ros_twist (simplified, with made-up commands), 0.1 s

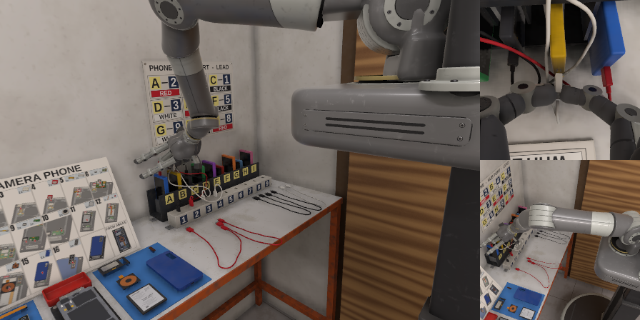R 816 -35 961, 74 3 -68, 5 99 9, 2, tips 0 -16 157, 30 127 155, 0 9 159, -30 126 156. Base. Camera -108 535 1267, 68 -68 -27, -72 -70 -4

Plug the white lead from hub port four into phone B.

twist: {linear: {x: 0.000, y: 0.000, z: 0.000}, angular: {x: 0.00, y: 0.00, z: 0.00}}
gripper: {position: 0.000}
thumb: {thumb_x: 0.000, thumb_y: 0.000, thumb_z: 0.000}
index: {index_x: 0.000, index_y: 0.000, index_z: 0.000}
middle: {middle_x: 0.000, middle_y: 0.000, middle_z: 0.000}
ring: {ring_x: 0.000, ring_y: 0.000, ring_z: 0.000}
cmd_vel: {linear: {x: 0.000, y: 0.000}, angular: {z: 0.00}}
